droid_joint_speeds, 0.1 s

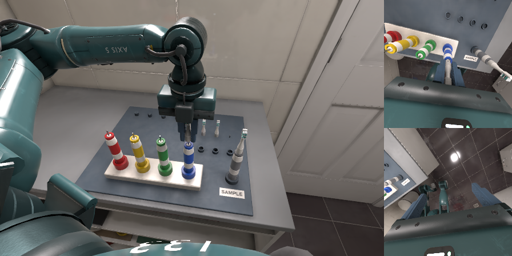R joints -19 137 37 102 -45 89 -145, 395 -271 341, 0 0 -100, 0 -100 0, 110. L joints 102 54 -89 124 -78 95 -89, 360 191 189, 1 0 -100, 34 -94 0, 14. Torso joints 349. Base. Head 29 42. Camera 103 40 484, 65 36 -67, 48 -88 0

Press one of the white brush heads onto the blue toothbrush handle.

[-0.01, 0.01, 0.00, -0.01, 0.00, 0.00, 0.00, 0.00, -0.12, 0.03, -0.07, 0.05, -0.15, -0.10, 0.00, 1.00, 0.000, 0.000, 0.000, 0.00, 0.00, 0.00]
